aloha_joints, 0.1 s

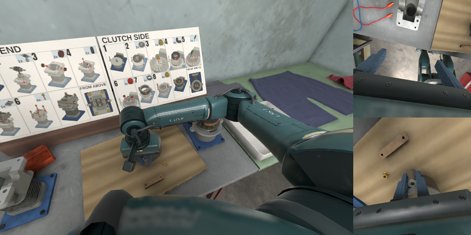R joints 70 20 -86 106 -109 92 99, 372 -18 848, 0 0 -100, 24 97 0, 17. L joints 126 78 -90 123 -63 115 -129, 299 330 1127, 0 0 -100, 0 -100 0, 110. Torso joints 378. Base. Camera 105 -30 1309, 66 -27 -70, -37 -93 0
[2.208, 1.366, -1.575, 2.153, -1.092, 2.000, -2.247, 1.00, 1.215, 0.346, -1.501, 1.857, -1.906, 1.613, 1.733, 0.16, 0.378, 0.000, 0.000, 0.000]

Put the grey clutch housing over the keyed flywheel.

[2.208, 1.366, -1.575, 2.153, -1.092, 2.000, -2.247, 1.00, 1.219, 0.346, -1.499, 1.860, -1.902, 1.616, 1.732, 0.00, 0.378, 0.000, 0.000, 0.000]
